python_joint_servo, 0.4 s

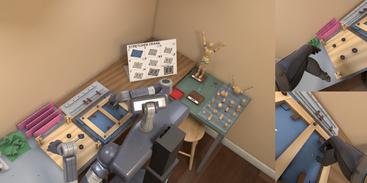R joints 61 75 -99 117 41 -78 57, 446 -222 18, -9 -15 -99, 100 1 -9, 13, tips 15 27 124, 16 66 125, 7 44 74, -10 40 66, -22 39 59. L joints -99 -66 140 129 76 -112 27, 348 322 202, 0 0 -100, -100 0 0, 96, tips 15 12 123, 21 -106 124, 4 -106 125, -13 -107 122, -28 -104 102. Torso joints 501. Base. Camera -335 659 1571, 37 -54 -76, -76 -64 9
right.servo_j([1.059, 1.300, -1.725, 2.040, 0.717, -1.368, 1.000])
right.gripper.move(0.013)
right.move_thumb(0.015, 0.027, 0.124)
right.move_index(0.016, 0.066, 0.125)
right.move_middle(0.007, 0.044, 0.074)
right.move_ring(-0.010, 0.040, 0.066)
right.move_little(-0.022, 0.039, 0.059)
left.servo_j([-1.735, -1.157, 2.438, 2.251, 1.323, -1.950, 0.465])
left.gripper.move(0.096)
left.move_thumb(0.015, 0.012, 0.123)
left.move_index(0.021, -0.106, 0.124)
left.move_middle(0.004, -0.106, 0.125)
left.move_ring(-0.013, -0.107, 0.122)
left.move_little(-0.028, -0.104, 0.102)
torso.move(0.501)
base.move(0.000, 0.000, 0.000)

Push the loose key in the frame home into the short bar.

right.servo_j([1.074, 1.304, -1.724, 2.037, 0.719, -1.368, 0.991])
right.move_thumb(0.016, 0.027, 0.124)
right.move_index(0.014, 0.068, 0.125)
right.move_middle(0.006, 0.044, 0.074)
right.move_little(-0.022, 0.040, 0.059)
left.servo_j([-1.737, -1.159, 2.439, 2.253, 1.324, -1.951, 0.469])
